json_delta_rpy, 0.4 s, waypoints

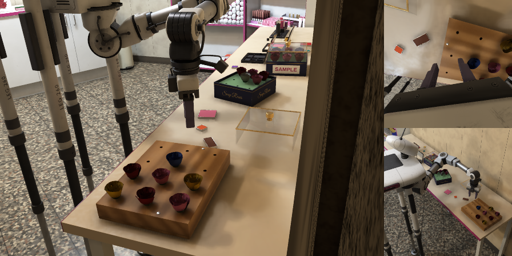R 644 -206 129, -1 0 -100, 53 -85 -1, 48. Base. Camera 1050 -928 510, -43 78 -44, 89 46 -6

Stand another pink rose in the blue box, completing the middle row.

{"arm": {"position": {"x": 8.5, "y": -158.9, "z": -16.2}, "rotation": {"roll": -0.5, "pitch": 0.0, "yaw": 0.0}}}
